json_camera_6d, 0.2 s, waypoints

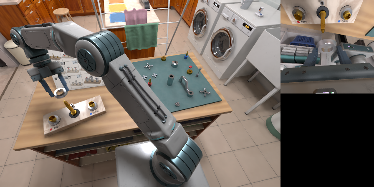R -353 -10 568, 25 87 43, 86 -40 30, 51. Base. Camera 682, 0 -59 -80
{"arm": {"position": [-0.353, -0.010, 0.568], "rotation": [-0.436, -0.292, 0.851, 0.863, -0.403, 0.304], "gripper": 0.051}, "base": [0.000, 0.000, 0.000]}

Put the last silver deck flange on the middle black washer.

{"arm": {"position": [-0.362, 0.012, 0.588], "rotation": [-0.462, -0.277, 0.842, 0.844, -0.430, 0.321], "gripper": 0.042}, "base": [0.000, 0.000, 0.000]}
